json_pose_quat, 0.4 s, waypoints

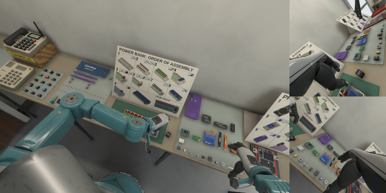R 399 -430 1007, 0 0 -100, 100 0 0, 96, tips 15 -12 123, 21 106 124, 4 106 125. L 475 -127 940, 22 -16 -96, -80 54 -27, 16, tips 15 -25 124, 15 -69 125, 7 -44 75. Base. Camera 202 -95 1620, 50 13 -86, 33 -94 5
{"right": {"position": [0.399, -0.430, 1.007], "rotation": [0.001, 0.707, 0.707, 0.001], "gripper": 0.096, "thumb": [0.015, -0.012, 0.123], "index": [0.021, 0.106, 0.124], "middle": [0.004, 0.106, 0.125]}, "left": {"position": [0.475, -0.127, 0.940], "rotation": [0.062, -0.465, 0.874, -0.123], "gripper": 0.016, "thumb": [0.015, -0.025, 0.124], "index": [0.015, -0.069, 0.125], "middle": [0.007, -0.044, 0.075]}, "base": [0.000, 0.000, 0.000]}

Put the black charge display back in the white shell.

{"right": {"position": [0.400, -0.430, 1.007]}, "left": {"position": [0.471, -0.159, 0.939], "rotation": [0.008, -0.170, 0.983, -0.067]}}
